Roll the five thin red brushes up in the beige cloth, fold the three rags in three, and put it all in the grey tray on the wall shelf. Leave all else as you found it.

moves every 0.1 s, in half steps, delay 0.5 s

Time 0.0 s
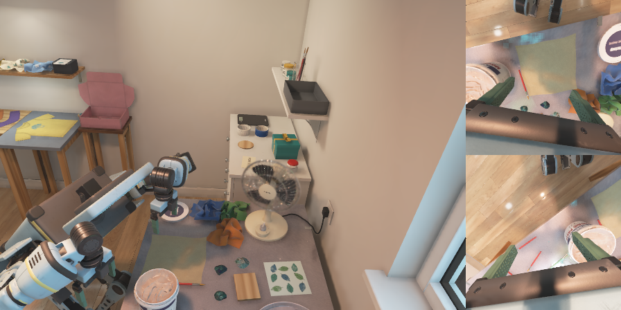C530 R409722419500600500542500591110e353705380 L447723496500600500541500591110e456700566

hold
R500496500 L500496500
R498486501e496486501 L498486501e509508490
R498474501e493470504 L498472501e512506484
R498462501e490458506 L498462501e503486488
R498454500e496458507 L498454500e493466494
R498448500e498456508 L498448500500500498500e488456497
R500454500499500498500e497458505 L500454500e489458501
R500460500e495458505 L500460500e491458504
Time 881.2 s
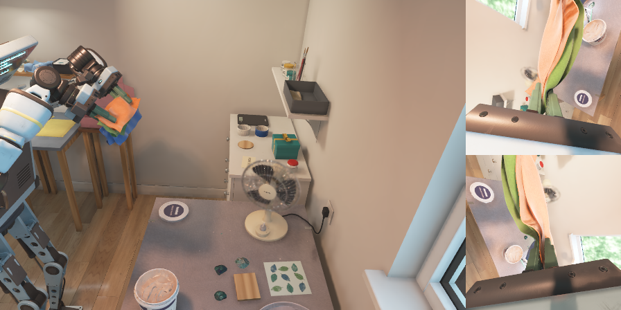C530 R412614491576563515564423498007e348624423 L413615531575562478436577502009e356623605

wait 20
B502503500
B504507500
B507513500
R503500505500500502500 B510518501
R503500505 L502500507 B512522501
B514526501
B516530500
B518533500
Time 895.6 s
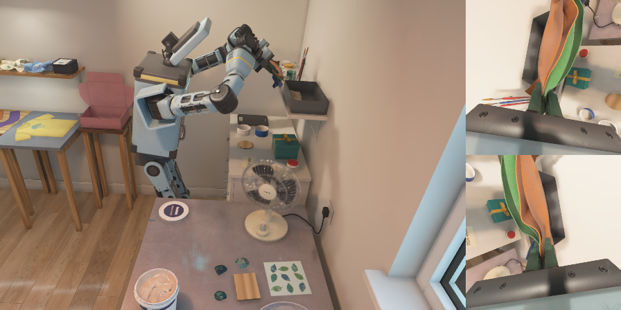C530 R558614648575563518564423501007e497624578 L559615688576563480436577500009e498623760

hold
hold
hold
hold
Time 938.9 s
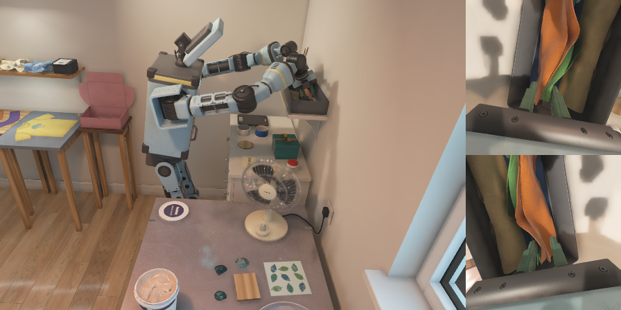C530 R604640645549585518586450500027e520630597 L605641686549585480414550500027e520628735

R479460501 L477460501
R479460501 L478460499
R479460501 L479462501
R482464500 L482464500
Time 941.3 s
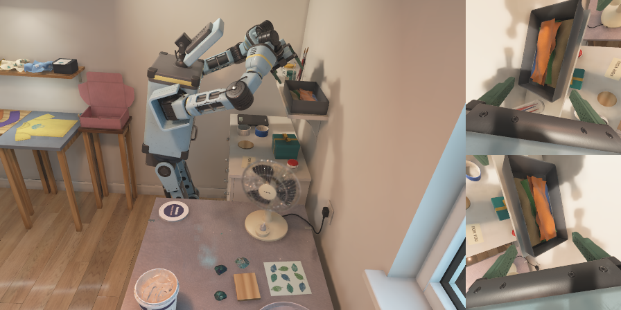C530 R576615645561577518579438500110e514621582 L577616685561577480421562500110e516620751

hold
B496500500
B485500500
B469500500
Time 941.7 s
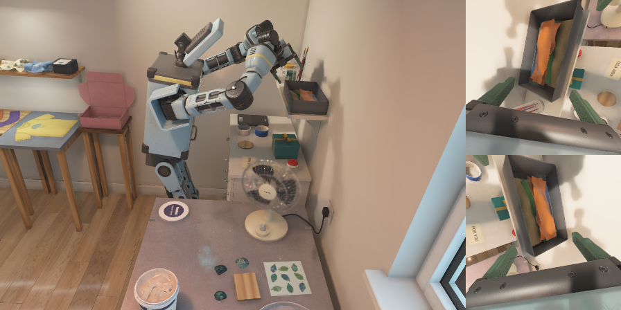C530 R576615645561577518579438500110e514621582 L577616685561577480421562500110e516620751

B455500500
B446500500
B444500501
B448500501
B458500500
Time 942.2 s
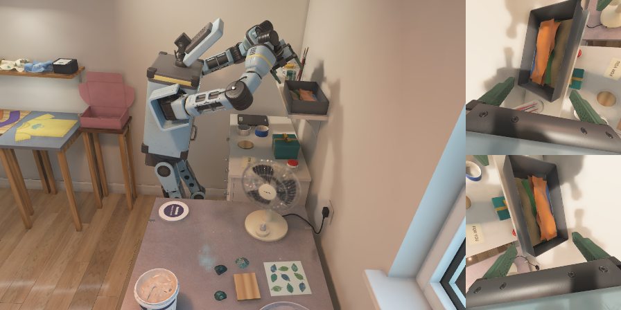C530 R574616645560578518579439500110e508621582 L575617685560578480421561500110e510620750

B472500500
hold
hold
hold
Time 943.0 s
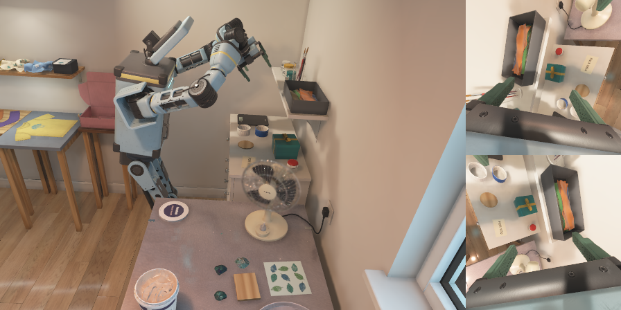C530 R538614645561577518578438500110e477621582 L538615685561577480422562500110e479620750

hold
hold
hold
hold
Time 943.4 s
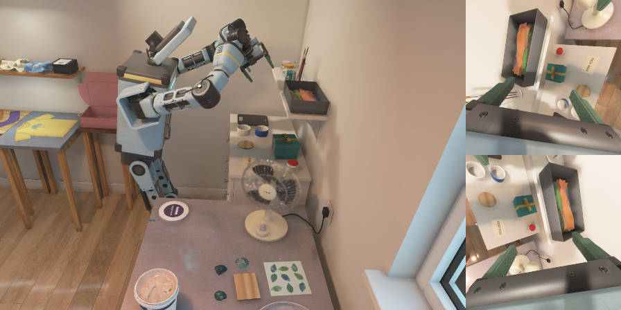C530 R540615645561577518579438500110e478621582 L540616685561577480421562500110e479620750

R498500500 L498500500
hold
hold
hold
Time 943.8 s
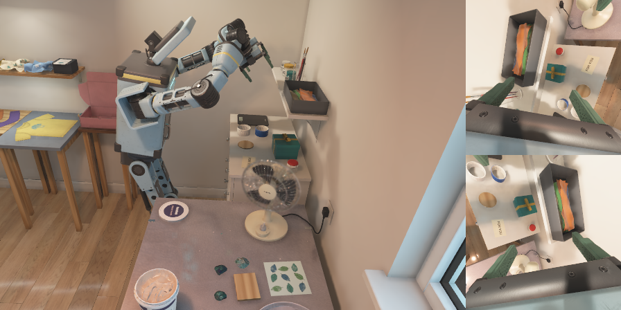C530 R540615645560578518579438500110e478621582 L541616685560577480421562500110e479620750

hold
hold
hold
hold
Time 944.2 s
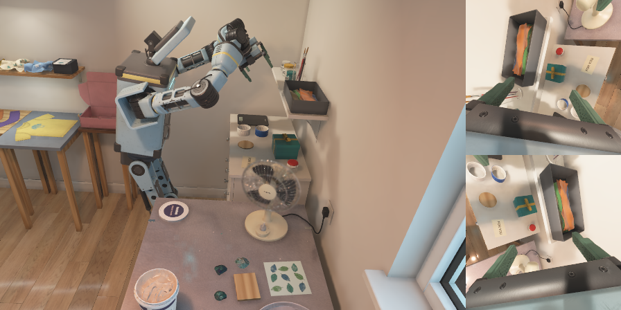C530 R540615645561577518579438500110e478621582 L540616685561577480421562500110e479620750

hold
hold
hold
hold
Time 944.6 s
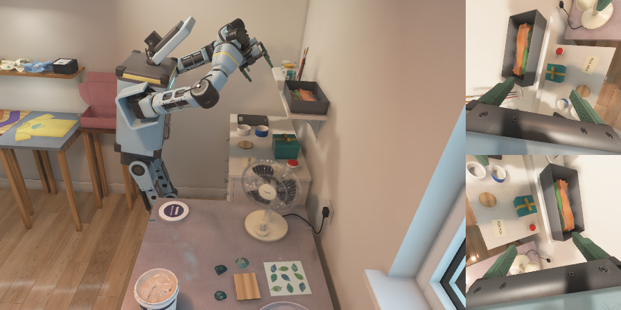C530 R540615645561577518579438500110e478621582 L540616685561577480421562500110e479620750

hold
hold
hold
hold
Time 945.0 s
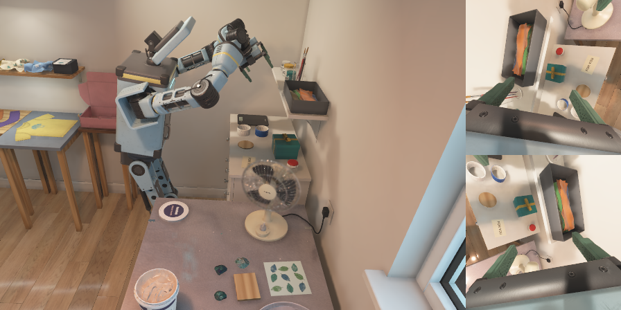C530 R540615645561577518579438500110e478621582 L541616685561577480421562500110e479620750

done
